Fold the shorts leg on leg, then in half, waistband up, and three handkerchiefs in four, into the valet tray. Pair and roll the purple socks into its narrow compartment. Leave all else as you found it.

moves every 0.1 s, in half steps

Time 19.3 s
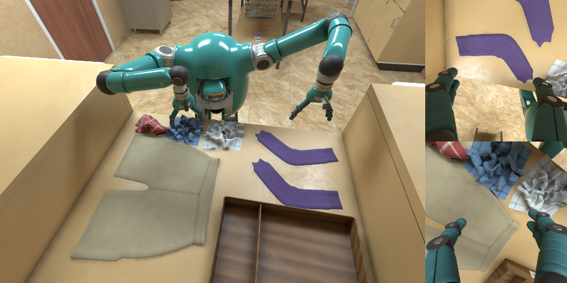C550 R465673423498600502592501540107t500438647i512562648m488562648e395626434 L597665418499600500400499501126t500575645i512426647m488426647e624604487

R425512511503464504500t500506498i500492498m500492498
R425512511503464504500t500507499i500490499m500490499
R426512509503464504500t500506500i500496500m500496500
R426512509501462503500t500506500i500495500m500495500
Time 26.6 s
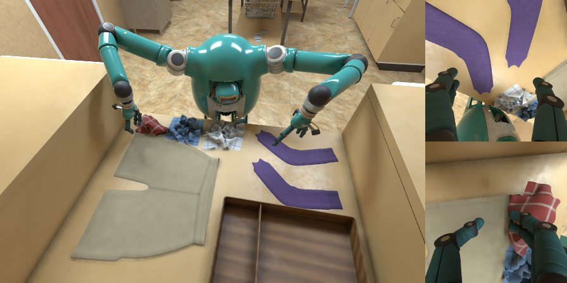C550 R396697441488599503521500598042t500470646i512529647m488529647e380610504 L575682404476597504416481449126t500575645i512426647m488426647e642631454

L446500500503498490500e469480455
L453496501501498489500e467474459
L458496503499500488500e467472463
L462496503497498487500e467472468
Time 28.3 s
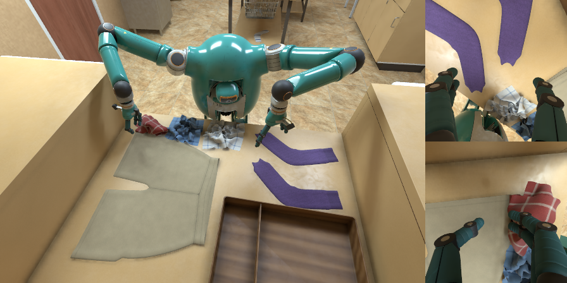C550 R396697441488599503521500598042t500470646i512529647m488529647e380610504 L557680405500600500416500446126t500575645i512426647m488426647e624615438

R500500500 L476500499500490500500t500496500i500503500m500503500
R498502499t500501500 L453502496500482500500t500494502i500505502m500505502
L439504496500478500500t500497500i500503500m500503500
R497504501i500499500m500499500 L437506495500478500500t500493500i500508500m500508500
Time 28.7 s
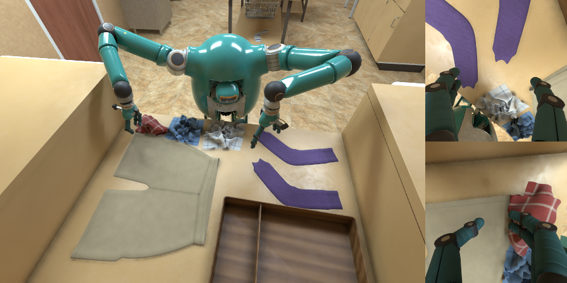C550 R395697440488599503521500598041t500470646i512529647m488529647e380610504 L549680404500600500422500437123t500571647i512430648m488430648e618615433

R498504504 L435508496500476500500t500491499i500510499m500510499
R498506504t500501500 L435510496500474500500t500491499i500510499m500510499
R497508501499500497500i500499500m500499500 L435514496500474500500t500492499i500510499m500510499
R497508501 L432516497500474500500t500494500i500511500m500511500
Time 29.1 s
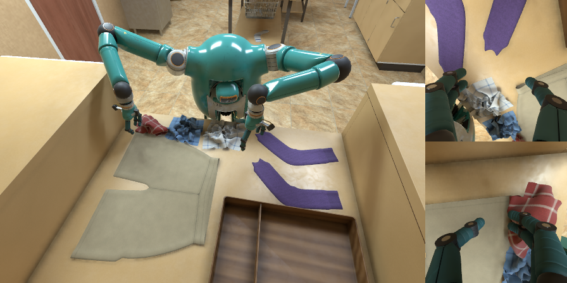C550 R395699441489599502521500598039t500471646i512528647m488528647e380610504 L535682404500600500435500424100t500560646i512442647m488442647e606615425

R497508501t500501500i500499500m500499500 L432518497499474502500t500494500i500511500m500511500
R496510503 L434520498499472502500t500494500e440500476
R496512503t500501500i500499500m500499500 L437522497500472500500t500493500i500510500m500510500e439502478
R496512503 L438522498500474500500t500492500i500508500m500508500e440506481
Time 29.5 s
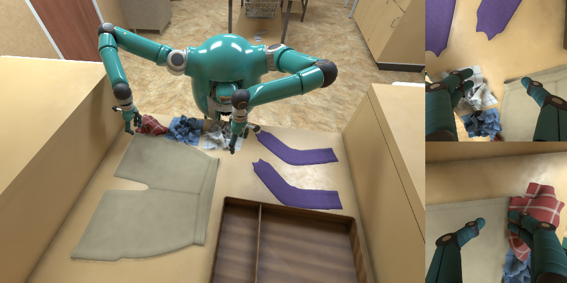C550 R394701441489599502521500598038t500472646i512527647m488527647e380610504 L521687403501600500452501412081t500553646i512454647m488454647e593616419

R496512503499498497500t500504499i500496499m500496499 L440524499499476502500t500491500i500511500m500511500e441508484
R496512503t500501500i500499500m500499500 L443526498499478502500t500491500
R496514503499500497500t500504499i500497499m500497499 L445534499499482502500t500492500
R496514503t500500501i500499500m500499500 L449538499500486500500t500492500i500505500m500505500
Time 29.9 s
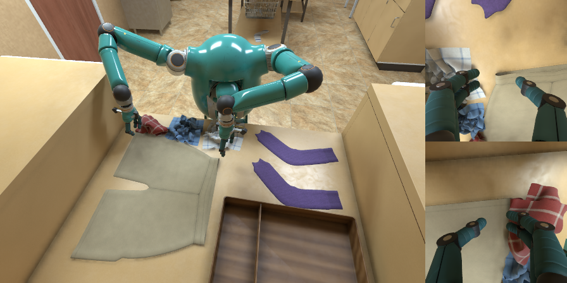C550 R394703442491600502521500598033t500474645i512525646m488525646e380610504 L508693403500600500467500406061t500542646i512464647m488464647e580619416

R496516503499500497500 L453540499500488500500t500489500i500505500m500505500
R496518503499500497500t500499500 L455542500499488502500t500488500i500509500m500509500
R498518504 L459542502499488502500t500489500i500505500m500505500
R498516504499500497500 L466540501500488500500t500495500i500505500m500505500
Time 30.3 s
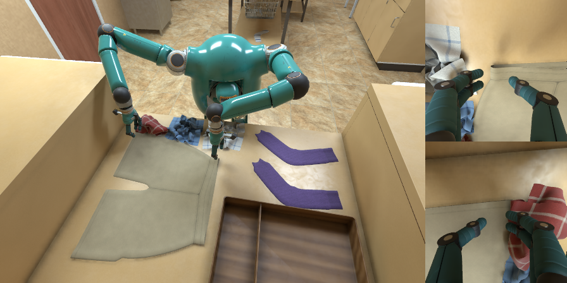C550 R393707443492600501521500598033t500475645i512524646m488524646e380610503 L498702403500600500476500403041t500529646i512471647m488471647e570624414

L479524498t500496499i500504499m500504499
R497502501 Lt500490497i500509498m500509498
Lt500497500i500501500m500501500
Lt500494499i500504500m500504500
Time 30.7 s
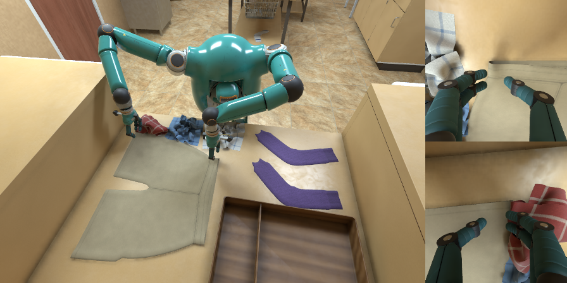C550 R393708443493600501521500598033t500474645i512524646m488524646e380610503 L496705403500600500479500402027t500522644i512477646m488477646e567626414

L502502501t500505501i500497501m500497501
R500508500 L499512502
R500516500 L499524502t500506501
R498520499501500498500 L501532503
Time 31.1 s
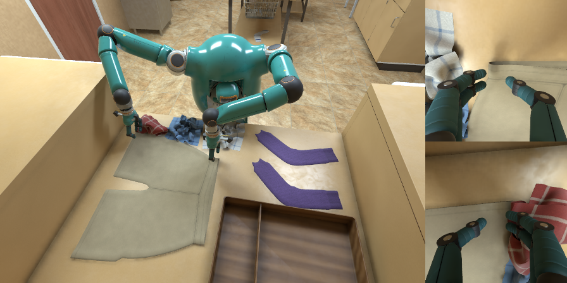C550 R393710443493600501521500598033t500474645i512524646m488524646e379611503 L496707403500600500479500402034t500526645i512475646m488475646e567627414

R497520501 L501532503i500499500m500499500
R497520501499500497500 L501532503
R500518500 L501528503
R500510500 L499518502
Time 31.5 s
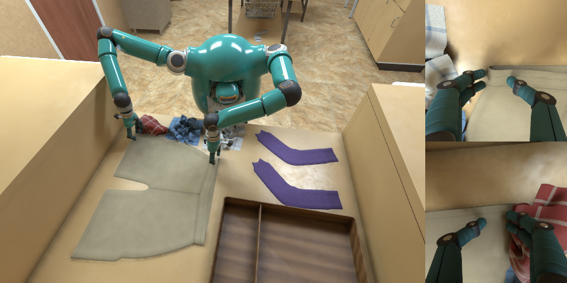C550 R392714443495600501521500598033t500474645i512524646m488524646e379612501 L496713403500600500479500402036t500527645i512474647m488474647e566631413

hold
hold
hold
R500502500
R500504500 L501504498
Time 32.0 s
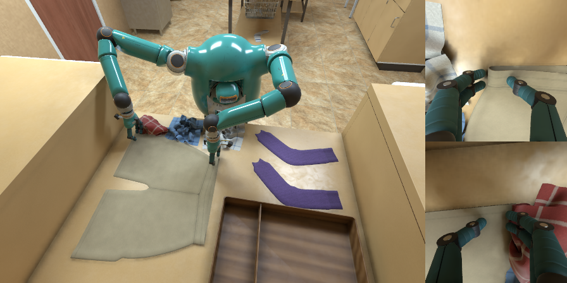C550 R392714443495600501521500598033t500474645i512524646m488524646e379612501 L496715403500600500479500402036t500527645i512474647m488474647e566632413

R500504500 L500506500
R500504500 L500506500
R500504500i500500501 L500506500
R500504500i500501501 L500506500
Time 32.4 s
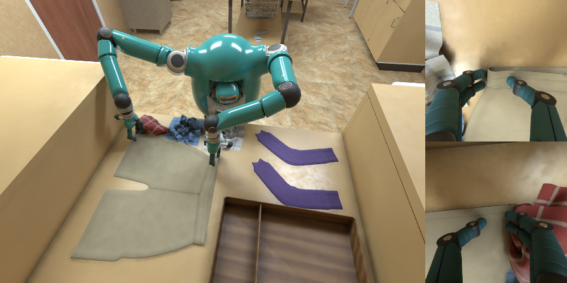C550 R392715443495600501521500598032t500474645i512523646m488524646e378613500 L496716403500600500479500402036t500527645i512474647m488474647e566632413

L500506500
R500502500 L500506500
R500504500 L500506500
R500504500 L502506501
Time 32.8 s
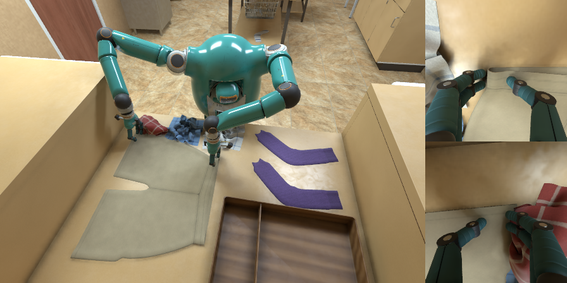C550 R392716443495600501521500598032t500474645i512524647m488524646e378613500 L496717403500600500479500402036t500527645i512474647m488474647e566633413

R498504499
R498506499
L500506500t500501501
hold
Rt500501501 Lt500502501
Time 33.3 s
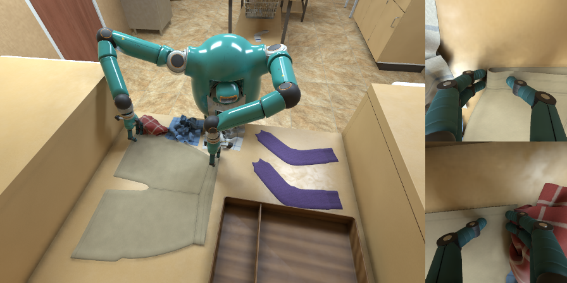C550 R392716443495600501521500598032t500475646i512524647m488524646e378613500 L496717403500600500479499402035t500527645i512474647m488474647e566633413

Rm500500501
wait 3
R500506500t500502500i500499500m500499501 Lt500501501i500501500m500501500
Rt500504499i500498499m500498500 Lt500498500i500502500m500502500
R500504500t500507498i500495499m500495499 Lt500494499i500505499m500505499
Rt500509497i500493498m500494498 Lt500497500i500502500m500502500
Rt500506498i500495499m500495499 Lt500494499i500504499m500504499
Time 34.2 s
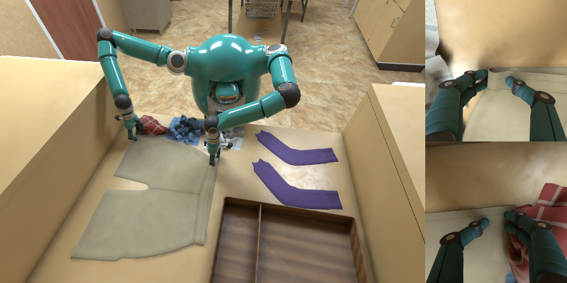C550 R392716443495600501521500598022t500481644i512520646m488521646e378613500 L496717403500600499479499402030t500525645i512477646m488477646e566633413

R500504500t500508497i500493498m500493498 Lt500488497i500508498m500508498
Rt500507498i500494499m500494499 Lt500483495i500512497m500512497
R498504499t500505499i500496499
Rt500501501i500499501m500499501 Lt500493498i500505499m500505499
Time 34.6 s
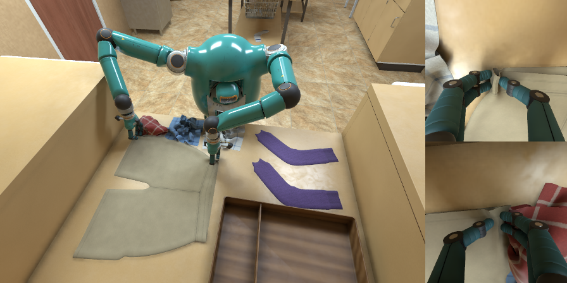C550 R392717443495600501521500598010t500488642i512514644m488515644e378613500 L496717403500600500479500402011t500513642i512485644m488485644e566633413

Rt500498501 L502504501t500499501i500501501m500502501
R500504500t500498501i500501501m500501501 L502506501t500502502i500499501m500500501
Rt500498502 L500506500t500503502i500498501m500499501
Rt500498502i500502501m500502502 Li500499501
R498506499t500498501m500503502 Lt500504502i500499501m500498501
Rm500502502 Li500499501
L500508500t500505502i500498501m500498501
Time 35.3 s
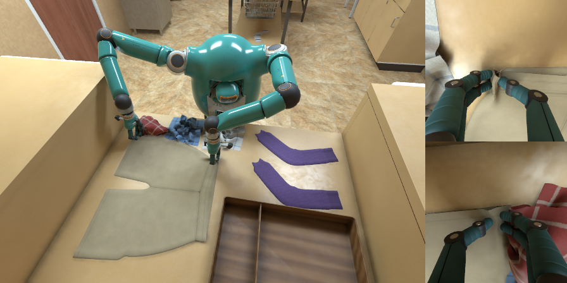C550 R392717443495600501521500598011t500485644i512514645m488514645e378613500 L496717403500600500479500402009t500512643i512486645m488486645e566633413

Rt500497501i500503501m500503501 Lt500506502i500496501m500497501
R498504499t500496501 L500506500t500508502i500495501m500495501
Rt500496501i500504501 Li500495501
Rt500495501m500504502 Lt500508503i500495501m500495501
R500506500t500497501i500503501 L501506498i500497501m500497501
Rt500501500i500500501m500501501 Lt500502501i500501500m500501500
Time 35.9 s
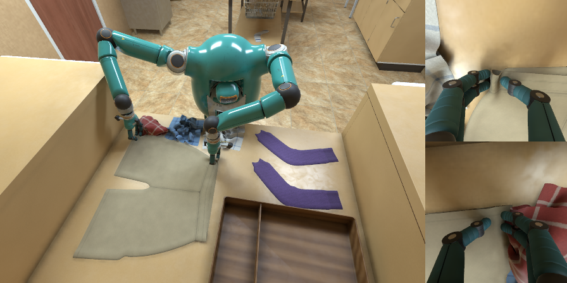C550 R392716443495600501521500598016t500482645i512516646m488515645e378613500 L496717404500600500479500402017t500516644i512482646m488482646e566633413

R500504500t500507498i500495499m500497500 L501506498t500496499i500506499m500506499
Rt500512495i500491497m500493498 Lt500491497i500510497m500510497
Rt500512496i500491497m500492498 Lt500490497i500509497m500509497
Rt500512495i500490496m500490497 Lt500486495i500512496m500512496
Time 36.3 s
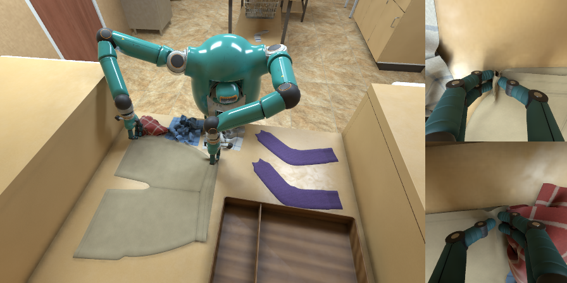C550 R392717443495600501521500598001t500492641i512509644m488510644e378613500 L496717403500600500479500402004t500510642i512490644m488489644e566633413

R500504500t500508497i500493498m500493498 Lt500490496i500508497m500509497
Rt500505499i500495499m500495499 L500504500t500493498i500505499m500506499
R498504499t500501500i500498500m500498500 L500506500t500497499i500503500m500503500
R498506499t500499501i500500501m500500501 Lt500499501i500501501m500501501
Rt500498502i500501501m500501501 L500508500t500501501i500500501m500501500
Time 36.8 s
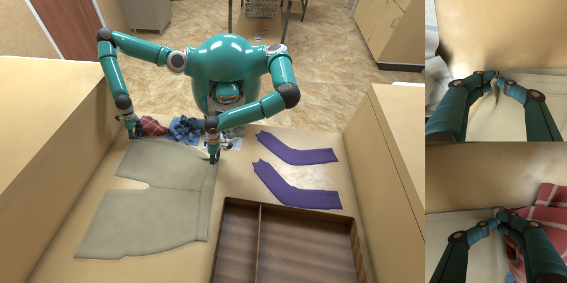C550 R392717443495600501521500598000t500493642i512508644m488508644e378613500 L496717403500600500479500402000t500508642i512491645m488490645e566633413

Rt500500501i500499501m500500501 Lt500498500i500502499m500503499
Rt500501500i500498500m500499500 L500508500i500503499m500503499
Rt500508497i500493498m500494498 L500506500t500493497i500507497m500507497
R498506499t500510495i500491496m500492497 Lt500487494i500512495m500512495
R498504499t500514493i500488495m500489495 Lt500485493i500513495m500513495
Rt500514493i500487495m500488495 Li500512495m500513495
Rt500514493i500488495m500488495 Lt500484492m500513494
Ri500488495m500488495 Li500513494
Rt500514492i500487494m500488495 L500506500m500514494
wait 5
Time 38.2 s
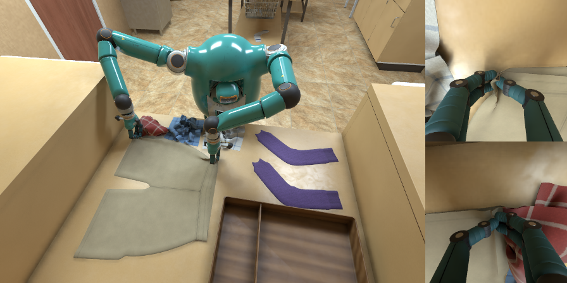C550 R392717443495600501521500598000t500496642i512506644m488506644e378613500 L496717403500600500479500402000t500507642i512493644m488492645e566633413

R499494497 L500498500
R501484494501500503500 L500488500
R500476491 L500480500
R501470494t500515492 L500474500
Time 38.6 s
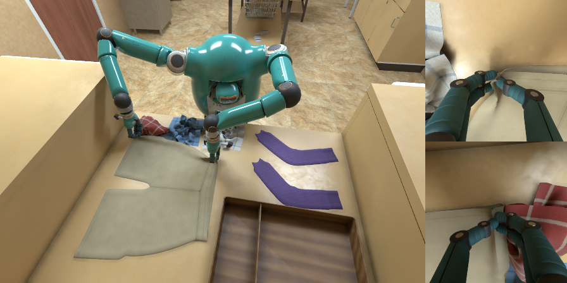C550 R392713442494600501521500598000t500496642i512505644m488506644e378613500 L496714403500600500479500402000t500507642i512493644m488492645e566632413

R501468494501502503500 L500474500
R501470494m500488494 L500474500
R501472494501500503500 L500476500
R501476494i500487494 L500480500
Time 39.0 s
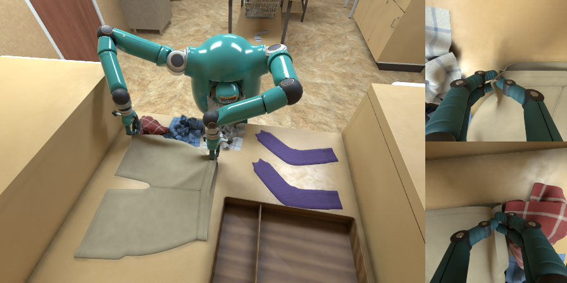C550 R392706441492600502521500598000t500496642i512506644m488506644e379611502 L496709403500600500479500402000t500507642i512494644m488493645e567629413

R502486496 L500488500
hold
hold
hold
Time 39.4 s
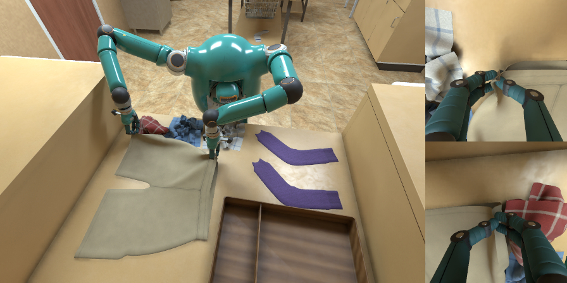C550 R393705440492600502521500598000t500496642i512505644m488506644e379611502 L495708403500600500479500402000t500507642i512494644m488493645e567628413

hold
hold
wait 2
R497506485
R493510470501500498500
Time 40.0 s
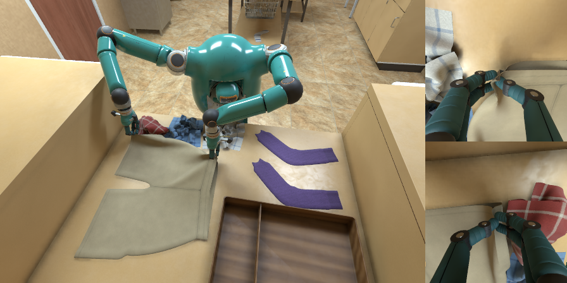C550 R392706438492600502521500598000t500496642i512505644m488506644e379611501 L496708403500600500479500402000t500507642i512494644m488493645e567628413

R491516464500500496500
R491520469
R492524476499500497500
R495528484
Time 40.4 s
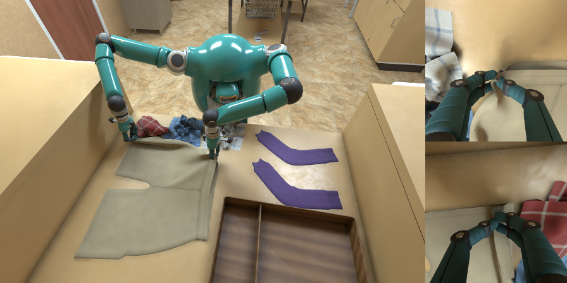C550 R390710432495600502521499598000t500496642i512505644m488506644e377616495 L495708403500600500479500402000t500507642i512494644m488493645e567628413

R496532489498500499500
R498530495
R498520499
hold
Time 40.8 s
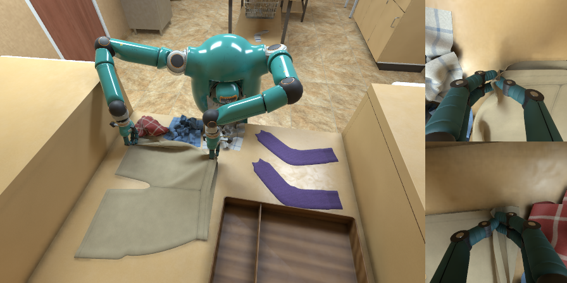C550 R390716431495600501521500598000t500496642i512505644m488506644e376619493 L495708403500600500479500402000t500507642i512494644m488493645e567628413

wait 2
R500500500t500513493i500489495m500489495
Rt500504498i500496499m500496499
Rt500493502i500505501m500505501
Rt500490503i500508502m500507502
Rt500489503i500509502m500508502
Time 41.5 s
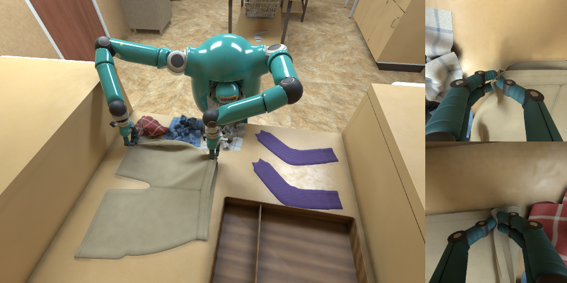C550 R390715431495600501521500598004t500489644i512510646m488510646e376619493 L496708403500600500479500402000t500507642i512494644m488493645e567628413

Rt500493502i500505501
R500500500t500491501i500509501m500510501
Ri500509500m500510500
Ri500509500m500510500
